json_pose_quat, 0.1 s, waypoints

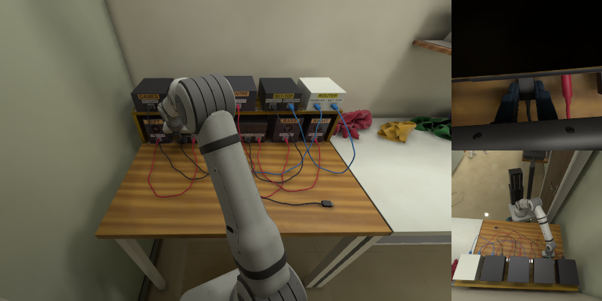R 728 58 818, 36 -13 -93, -35 -94 0, 20. Base. Head -21 41. Camera 3 119 1359, 70 -27 -66, -36 -93 0
{"arm": {"position": [0.728, 0.058, 0.818], "rotation": [0.033, 0.965, -0.175, 0.191], "gripper": 0.020}, "base": [0.000, 0.000, 0.000], "head": [-0.371, 0.715]}

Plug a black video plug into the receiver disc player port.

{"arm": {"position": [0.730, 0.057, 0.818], "rotation": [0.034, 0.966, -0.167, 0.192], "gripper": 0.033}, "base": [-0.001, 0.000, 0.000], "head": [-0.364, 0.717]}
